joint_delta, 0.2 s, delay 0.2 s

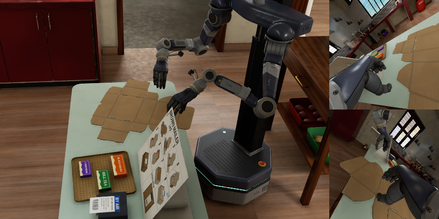R joints 86 30 -80 101 79 -65 -55, 462 -182 830, 25 32 -91, 56 72 41, 49, tips 15 17 124, 21 80 126, 4 83 125, -12 83 122, -28 84 110. L joints 35 47 -74 100 12 -71 46, 573 87 869, 25 -3 -97, -96 10 -25, 49, tips 16 -17 124, 21 -80 125, 4 -83 125, -12 -83 122, -28 -84 110. Torso joints 521. Base. Camera 1523 1309 2054, -47 -65 -60, -83 56 4

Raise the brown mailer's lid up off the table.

R510490491491498503483506t499494500i500502500m500499500r500500500l500500500 L350543535241443700553506t500506500i500498500m500500501r500500500l500500500 B500500500
